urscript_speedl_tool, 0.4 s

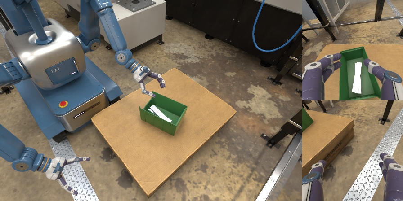R -325 835 235, 74 66 -7, -20 13 -97, 126, tips 0 -75 146, 12 74 147, -12 74 147. L 33 646 596, 71 56 -43, -63 23 -74, 53, tips 0 36 145, 12 -35 147, -12 -35 147. Camera 1047, 0 77 63, 100 0 0

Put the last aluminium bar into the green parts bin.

halt
